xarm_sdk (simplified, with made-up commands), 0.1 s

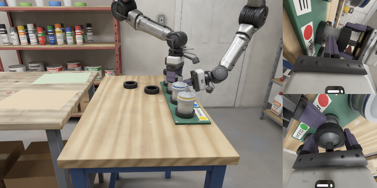R 10 -71 950, 0 -1 -100, 84 -54 0, 75. L 11 -27 914, 0 -97 -25, -1 -25 97, 0. Base. Camera 870 -251 1210, -93 2 -37, 2 100 0
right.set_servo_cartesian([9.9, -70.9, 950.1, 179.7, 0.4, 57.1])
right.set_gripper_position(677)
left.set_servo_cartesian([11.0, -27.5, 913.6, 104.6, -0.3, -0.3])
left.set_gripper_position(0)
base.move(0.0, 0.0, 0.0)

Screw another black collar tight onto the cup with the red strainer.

right.set_servo_cartesian([10.1, -68.3, 948.2, 179.7, 0.0, 28.1])
right.set_gripper_position(623)
left.set_servo_cartesian([10.5, -33.5, 911.8, 105.0, -0.2, -0.3])
left.set_gripper_position(3)
base.move(-0.1, 0.0, 0.0)
